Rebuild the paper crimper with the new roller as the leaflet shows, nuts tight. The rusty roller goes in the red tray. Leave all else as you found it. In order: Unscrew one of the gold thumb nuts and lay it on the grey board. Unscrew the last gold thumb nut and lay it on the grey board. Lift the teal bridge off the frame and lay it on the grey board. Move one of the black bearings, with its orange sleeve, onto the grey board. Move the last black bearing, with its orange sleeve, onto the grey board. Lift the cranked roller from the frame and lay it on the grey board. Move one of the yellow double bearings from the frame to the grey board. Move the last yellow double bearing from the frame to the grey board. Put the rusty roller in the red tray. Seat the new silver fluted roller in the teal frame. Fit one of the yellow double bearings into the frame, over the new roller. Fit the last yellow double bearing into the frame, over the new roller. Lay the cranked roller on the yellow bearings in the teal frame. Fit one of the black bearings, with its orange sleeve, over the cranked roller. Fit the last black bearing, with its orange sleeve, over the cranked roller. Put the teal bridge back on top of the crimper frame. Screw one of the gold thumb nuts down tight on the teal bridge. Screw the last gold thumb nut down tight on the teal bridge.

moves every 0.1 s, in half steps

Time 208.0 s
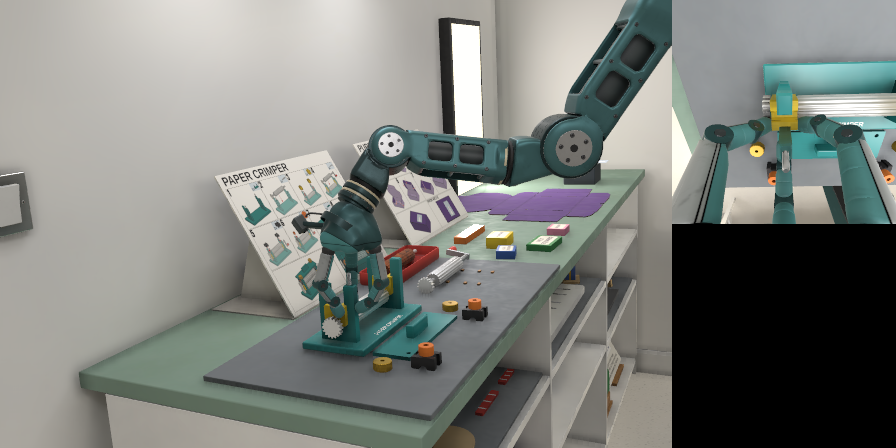C511 R505580512496600502586502550026t500476653i523513652m489506648e589526518

Rt500498500i502501500m497502501
Rt500497500i503501500
hold
R500492500i501500500m494504502
R500482500i499499500m492505503
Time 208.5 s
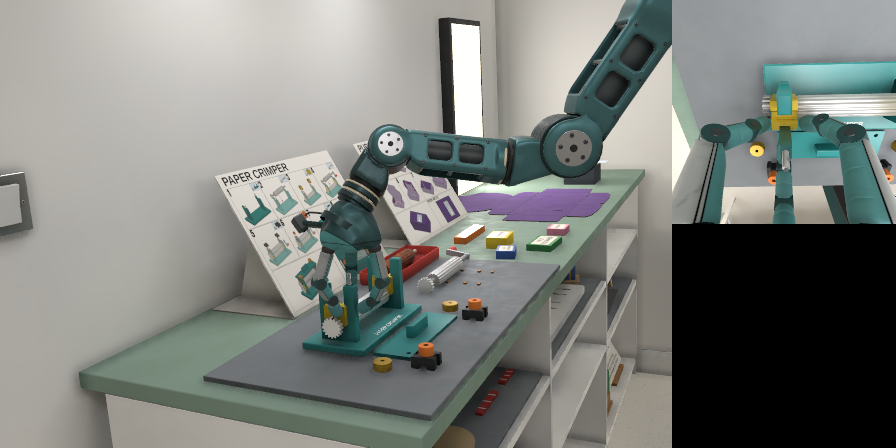C511 R505579512496600502586502550033t500472653i525515653m484509650e589526518

R500468500m492505503
R500458500m494503502
R500448500
R500446502t500499500i501500500m497501501
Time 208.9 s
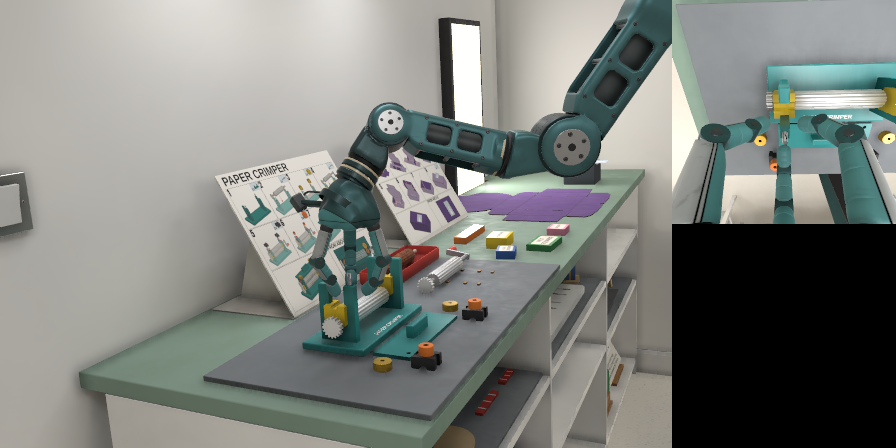C511 R505572512496600502586503550038t500472653i524514652m477513652e588525518

R505448509t500494500i505503500m493504501
R511452520t500492500i507504500m492505500
R521460536
R530470553
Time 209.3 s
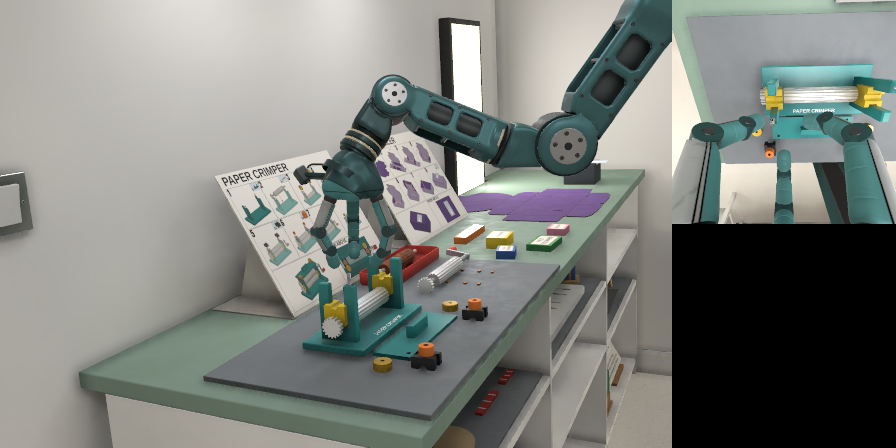C511 R508561517496600502586503550053t500465653i530517653m470517652e588525520

R541482572
R547492585500500498500
R552502592
R553508596498498498500
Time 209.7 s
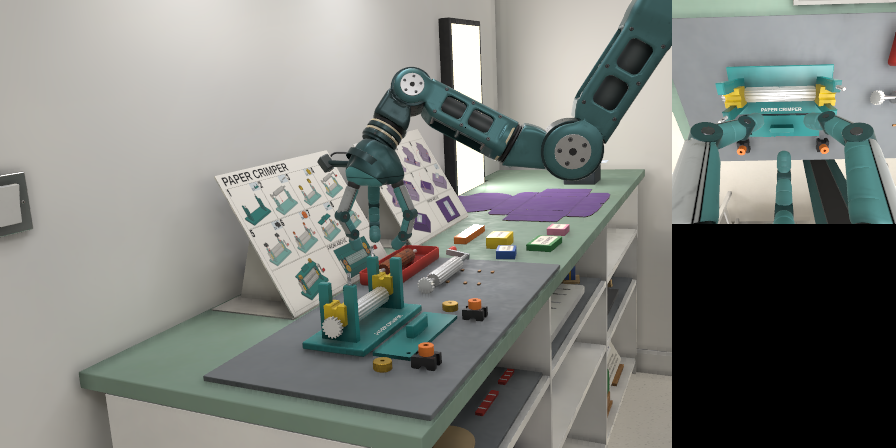C511 R518560535496600502586502550055t500464653i531518653m469518652e593528526

R553514598
R553516598
R553520596501500496500
R553522596
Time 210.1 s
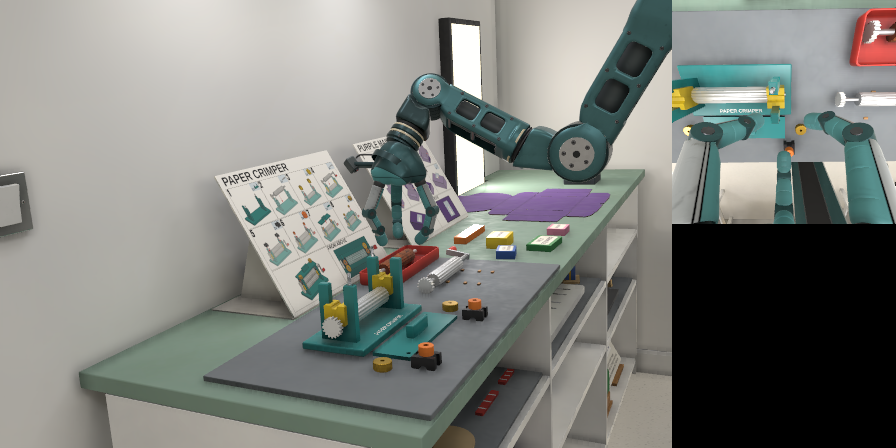C511 R527563552497600501586502551055t500464653i531518653m469518652e600530534

R553524596
R554526594498500498500
R554526594
R552528594500498498500
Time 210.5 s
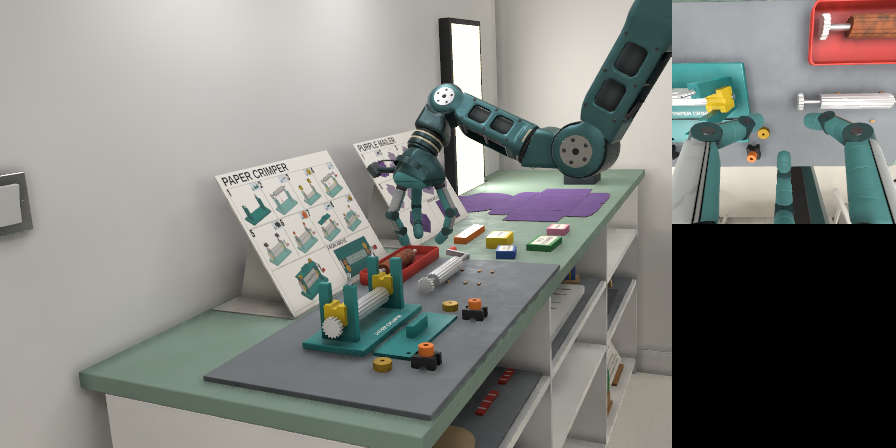C511 R538568572498600500586501551055t500464653i531518653m469518652e604530542

R552530594500498498500
R550530593
R547528585500500498500
R541524574500500498500
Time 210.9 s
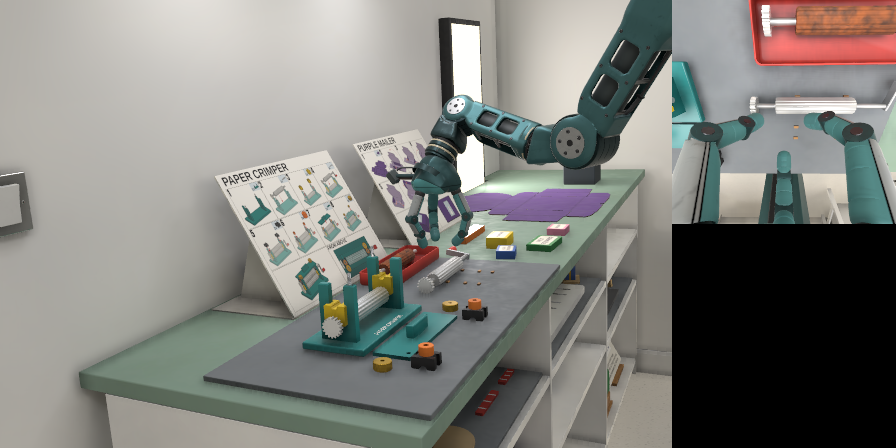C511 R550575593499600500585501552055t500464653i531518653m469518652e607528551

R535520560
R528516551
R521514536
R514510527
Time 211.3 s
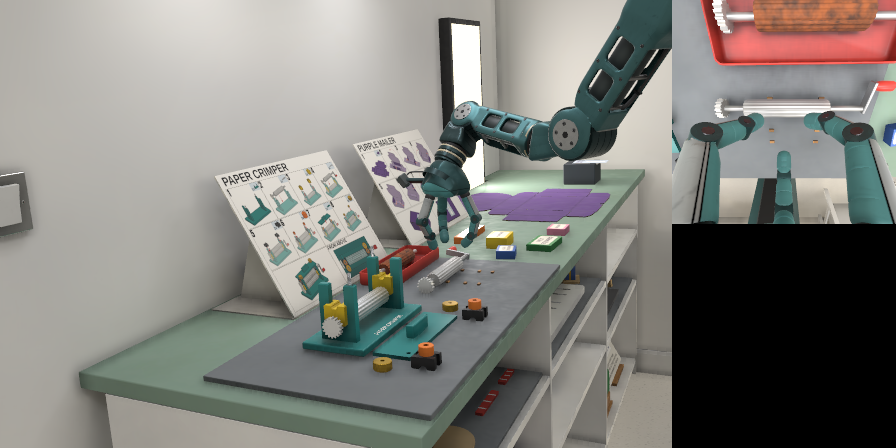C511 R555578602500600500585500552055t500464653i531518653m469518652e608525557

R508506513
hold
hold
hold
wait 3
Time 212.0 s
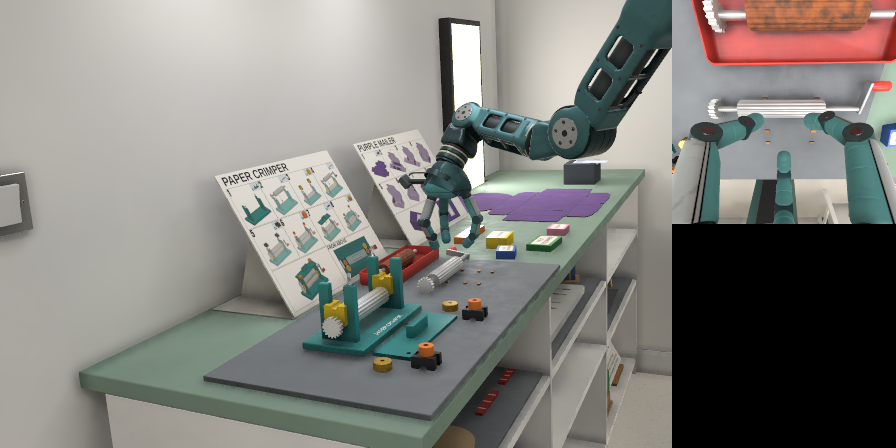C511 R556579604500600500586500552055t500464653i531518653m469518652e608524558

R498506502
R493516503
R489526506
R487534506
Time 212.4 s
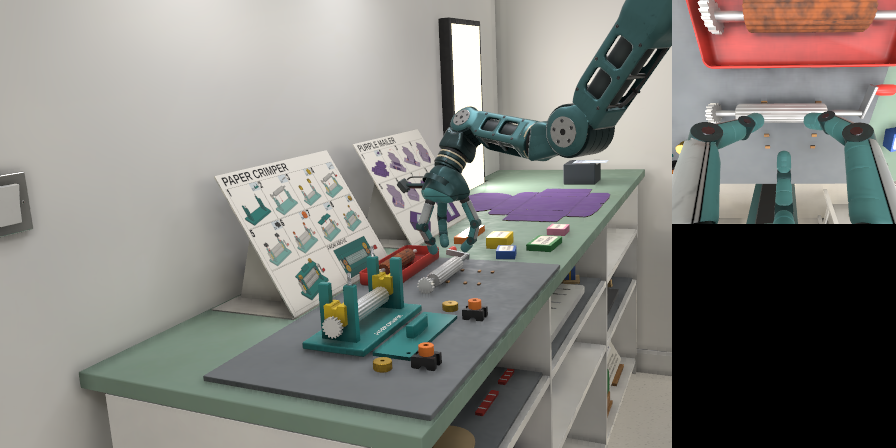C511 R555582604500600500586500552055t500464653i531518653m469518652e607523559

R485542508
R487544506500500500500
R491538505
R496532501
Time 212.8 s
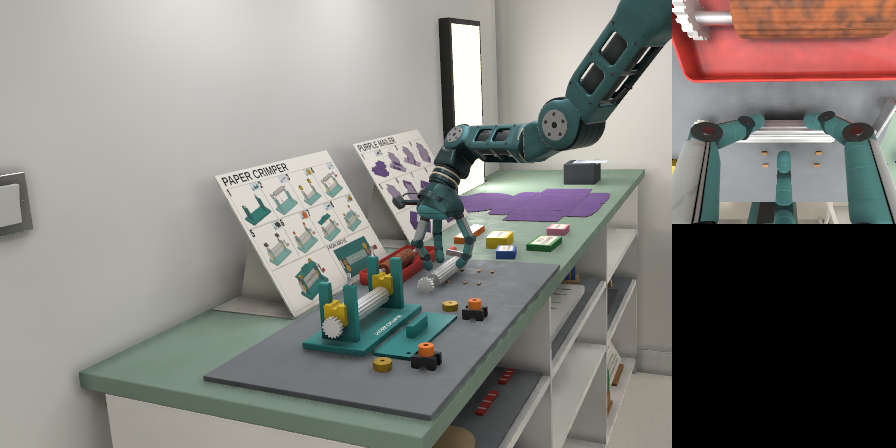C511 R552590605500600500586500552055t500464653i531518653m469518652e605520562

R498526500
R500520498
R500510500
hold
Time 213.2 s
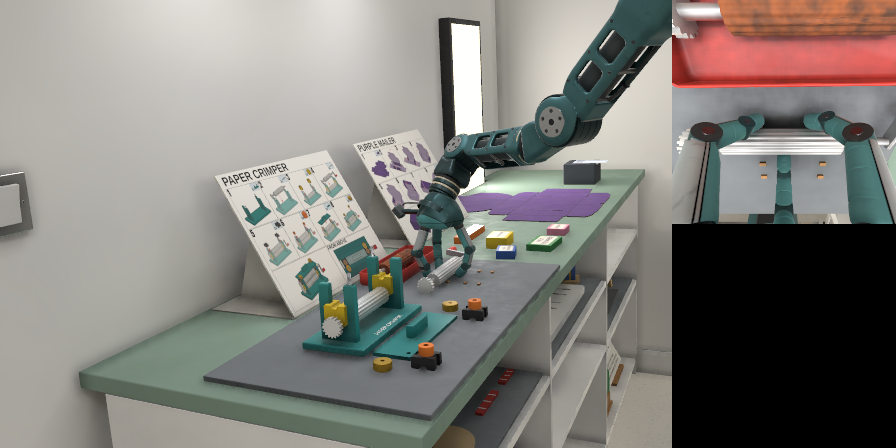C511 R552594605500600500586500552055t500464653i531518653m469518652e604519563

hold
Rt500503500i497499500m502499500
Rt500509500i493496500m507496500
Rt500512500i490494500m510494500
Rt500508500i491495500m510494500
